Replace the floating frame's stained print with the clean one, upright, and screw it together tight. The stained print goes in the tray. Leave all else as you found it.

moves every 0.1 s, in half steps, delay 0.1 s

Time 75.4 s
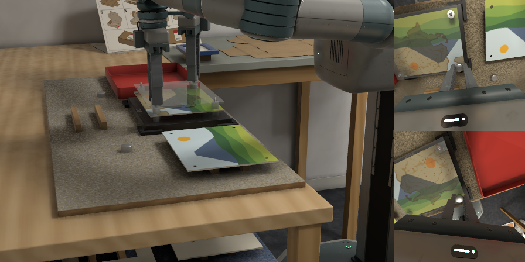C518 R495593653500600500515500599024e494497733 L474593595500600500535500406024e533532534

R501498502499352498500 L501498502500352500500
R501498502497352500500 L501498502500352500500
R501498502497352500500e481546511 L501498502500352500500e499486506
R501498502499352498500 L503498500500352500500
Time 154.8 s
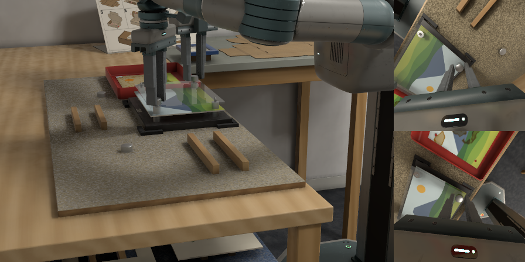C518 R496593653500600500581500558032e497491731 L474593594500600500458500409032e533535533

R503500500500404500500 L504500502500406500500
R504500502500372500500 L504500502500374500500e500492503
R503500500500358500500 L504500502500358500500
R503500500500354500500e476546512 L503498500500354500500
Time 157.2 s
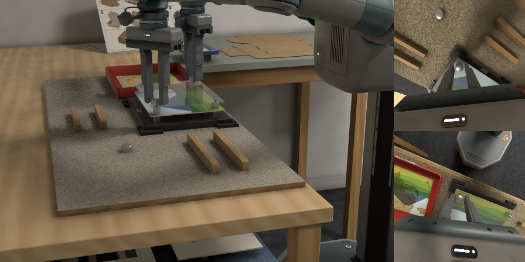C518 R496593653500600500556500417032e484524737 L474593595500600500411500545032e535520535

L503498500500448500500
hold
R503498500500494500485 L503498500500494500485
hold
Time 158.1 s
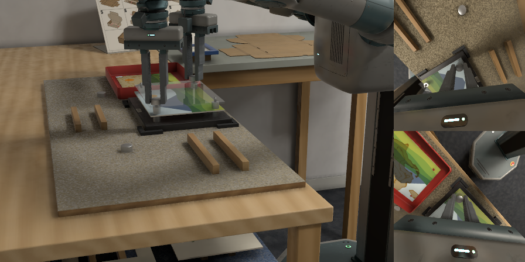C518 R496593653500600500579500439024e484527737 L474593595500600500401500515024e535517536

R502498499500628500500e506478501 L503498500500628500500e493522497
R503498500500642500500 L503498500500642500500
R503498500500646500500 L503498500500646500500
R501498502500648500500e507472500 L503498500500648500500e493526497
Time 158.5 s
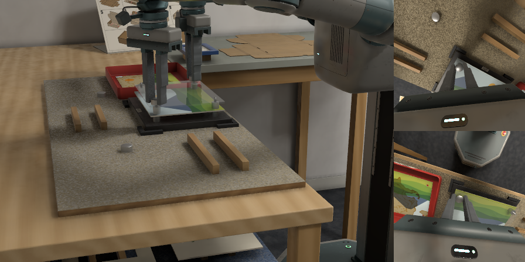C518 R496593653500600500530500405024e484523737 L474593595500600500428500569024e535520535

R501498502500648500500 L503498500500648500500
R501498502501648502500 L503498500500648500500
R501498502501648502500e508470497 L503498500500648500500e494522499
R501498502501648502500 L503498500500648500500
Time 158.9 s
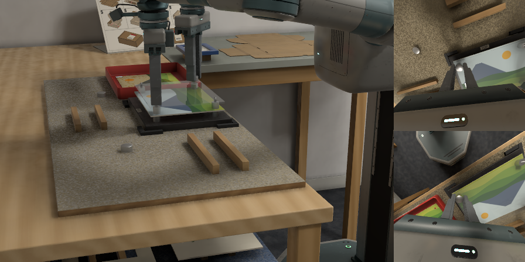C518 R496593653500600500450500413024e486519737 L474593595500600500502500600024e534524534

R501498502500648500500e510468498 L503498500500648500500
R502498503500648500500 L503498500500648500500
R502498503500650500500 L503498500500648500500e494518502
R502498503502650499500 L504498502500648500500
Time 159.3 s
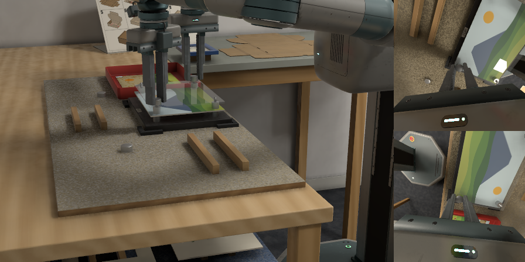C518 R495593653500600499402500479024e487513737 L474593594500600500576500566024e534528534

R504498502502648499500e511464492 L504498502500648500500
R504498502502648499500 L504498502499648498500
R504498502500648500500 L504498502499650498500e492516506
R504498502500648500500 L504498502500650500500
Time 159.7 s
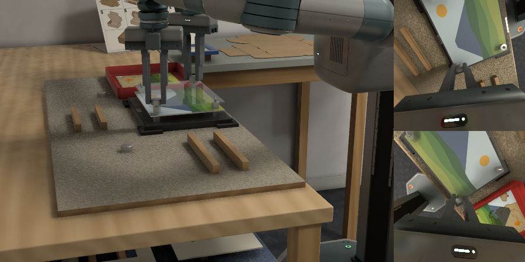C518 R495593653500600500419500559024e489508736 L474593594500600500599500488024e533530533

R504498502500648500500e516462488 L504498502500648500500
R504498502502648499500 L504498502500648500500
R506498501502648499500 L504498502500648500500e493512505
R506498501502648499500 L504498502499648498500
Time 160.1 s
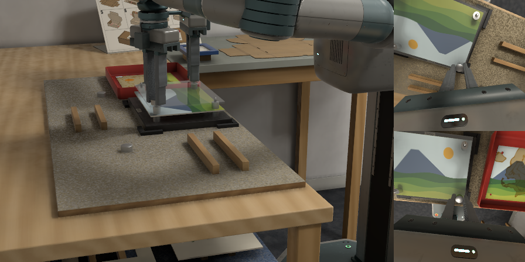C518 R495593653500600500489500599024e492501735 L474593594500600500558500418024e533533533

R506498501500648500500 L504498502499648498500
R506498501500638500500e521458481 L504498502499638498500
R506498501500598500500 L504498502502598499500
L504498502502554499500
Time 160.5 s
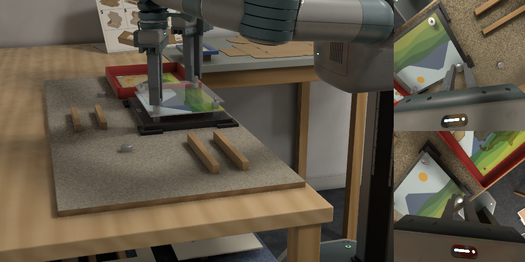C518 R495593653500600500566500575024e495494733 L474593595500600500479500402024e532535533

hold
R504498499
hold
R504498499500500500510 L504498502500500500510
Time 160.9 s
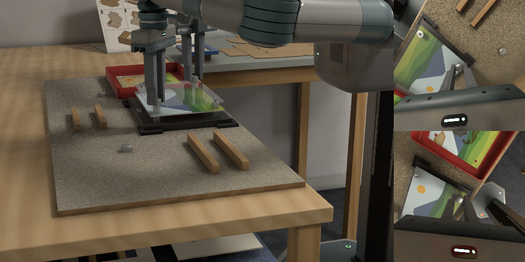C518 R495593653500600500581500558024e497492731 L474593595500600500457500410024e532535533

R504498499500500500508 L504498502500500500508
hold
R503498500500470500500 L500498500500470500500
R501498502500426500500 L500498500500426500500e500492503
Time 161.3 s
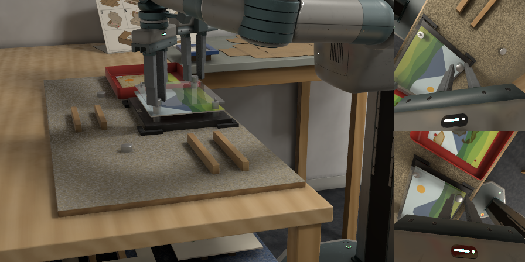C518 R496593653500600500582500558032e497492731 L474593595500600500457500410032e532535534

R501498502500384500500 L500498500500384500500
R501500502500362500500e476548512 L501498502500362500500
R501498502500354500500 L503498500500354500500
R502500499500352500500 L503498500500352500500e501486502
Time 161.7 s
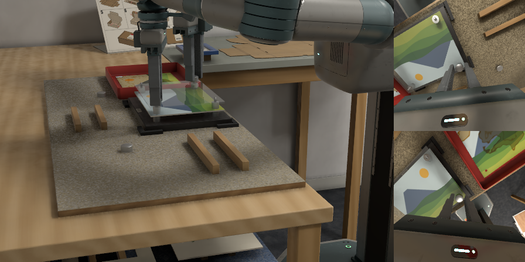C518 R496593653500600500542500591032e494497733 L474593595500600500507500400032e533534534

R502498499500352500500 L503498500500352500500
R502498499500352500500e481540508 L503498500500352500500
R501498502500352500500 L501498502500352500500
R501500502500352500500 L503498500500352500500e501488502
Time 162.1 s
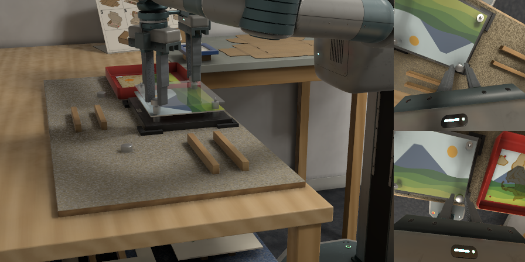C518 R496593653500600500461500592032e491504735 L474593595500600500578500438032e533532534

R503500500500352500500 L503498500500352500500
R503500500500352500500e486540505 L503498500500352500500e500480503
R503498500500352500500 L503498500500352500500
R501498502500352500500e488536504 L501498502500352500500
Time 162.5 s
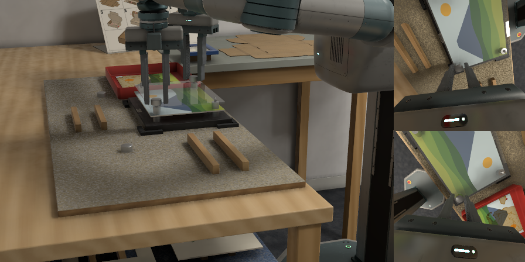C518 R496593653500600500406500533032e488510736 L474593595500600500599500517032e533529534

R501498502499352498500 L501498502500352500500
R503498500499352498500e490534502 L501498502500352500500
R503500500500352500500 L503498500500352500500
R503498500500352500500 L503498500500352500500e500478507
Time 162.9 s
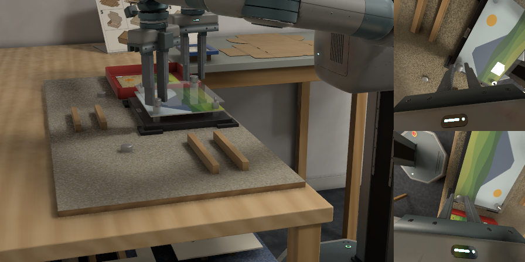C518 R496593653500600500412500452032e486516737 L474593595500600500554500584032e534526534

R503498500500352500500 L502498499500352500500
R500498500500352500500e492530499 L502496499500352500500
R501500502500352500500 L503498500500352500500
R500500500500352500500 L503498500500352500500e500480507
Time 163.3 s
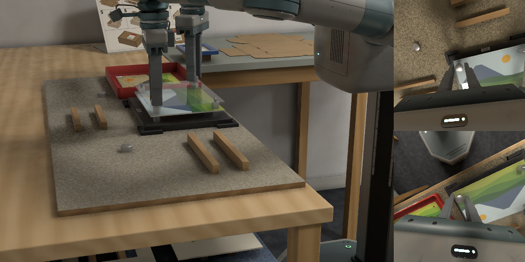C518 R496593653500600500477500403032e485521737 L474593595500600500474500596032e534523535

R503498500500352500500 L501498502500352500500
R503498500500352500500e493526497 L503498500500352500500
R503498500500382500500 L503498500500380500500
R503498500500426500500 L502496499501426502500
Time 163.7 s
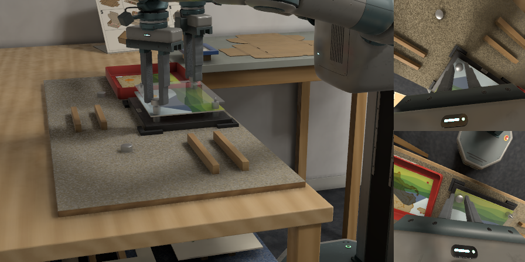C518 R496593653500600500557500418032e484525737 L474593595500600500411500545032e535519536

hold
R503500500500490500485 L503498500500490500485
hold
hold
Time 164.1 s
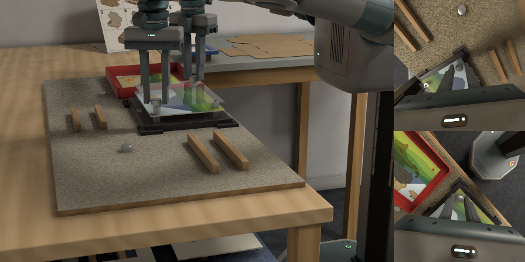C518 R496593653500600500580500440024e484527737 L474593595500600500401500514032e535518536

L503498500500500500500
hold
R502500499500528500504 L503498500500530500500
R502500499500574500500 L503498500500574500500e496510501
R502500499500614500500 L503498500500614500500
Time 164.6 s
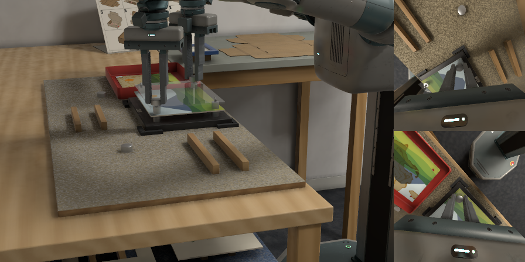C518 R496593653500600500578500437024e484527737 L474593595500600500401500517024e535518536

R502500499501638502500e504476499 L503498500500636500500
R503500500501646502500 L503498500500646500500
R501500502501648502500e507470500 L503498500500648500500e493526497
R501500502500648500500 L503498500500648500500
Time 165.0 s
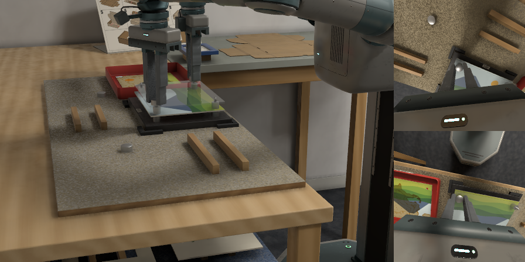C518 R496593653500600500520500402024e484523737 L474593595500600500435500576024e535521535

R501500502500648500500 L503498500500648500500
R501500502500648500500e508472497 L503498500500648500500e493522500
R501500502501648502500 L503498500500648500500
R501500502501648502500 L503498500500648500500
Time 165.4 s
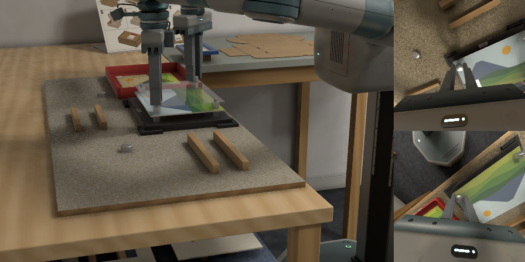C518 R496593653500600500441500419024e486519737 L474593594500600500513500599024e534525534

R502500503501648502500e509470496 L503498500499648498500e492520503
R502500503500648500500 L501498502499648498500
R502500503500648500500e511466495 L502498503500648500500e493516505
R502500503500650500500 L502498503500648500500
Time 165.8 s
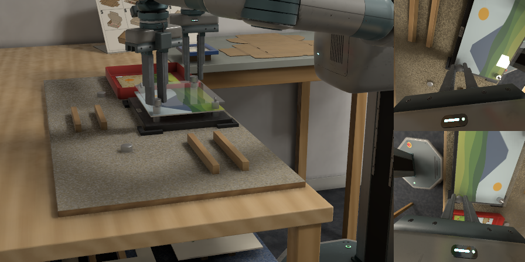C518 R495593653500600500401500489024e487513737 L474593594500600500582500557024e534528534

R504500502502650499500 L504498502500650500500
R504500502502648499500e513466491 L504498502500650500500e496518501
R504500502502648499500 L504498502500648500500
R504500502500648500500 L504498502500648500500
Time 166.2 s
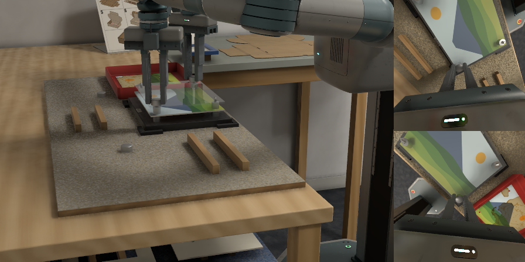C518 R495593653500600500426500567024e489508736 L474593594500600500597500477024e533531534

R504500502500648500500 L504498502500648500500e496518501
R504500502500648500500 L504498502500648500500
R506500501500648500500e517458483 L504498502500648500500e495512503
R506500501500648500500 L504498502499648498500
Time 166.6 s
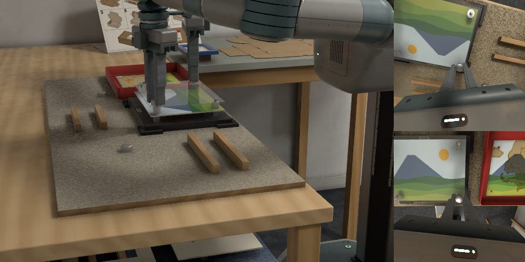C518 R495593653500600500500500600024e492501735 L474593594499600500549500413024e533533533

R506500501502648499500 L504498502499648498500
R506500501502620499500 L504498502499620498500e495512503
R506500501502574499500 L504498502500576500500
R504500499500534500500
